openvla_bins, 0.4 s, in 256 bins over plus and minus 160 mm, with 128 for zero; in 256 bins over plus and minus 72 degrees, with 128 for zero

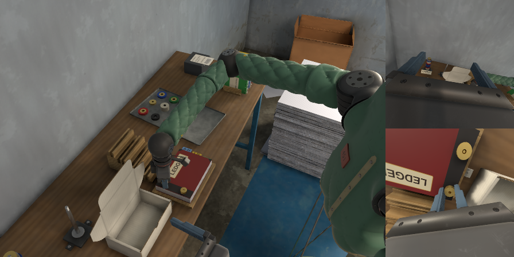R -106 206 1309, 1 72 69, 9 69 -72, 23. L -63 229 644, -84 -31 44, 52 -68 52, 110. Base. Camera 1116, -1 -72 -69

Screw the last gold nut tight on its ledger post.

128 128 128 130 181 179 0 128 128 128 128 128 128 255 128 128 128
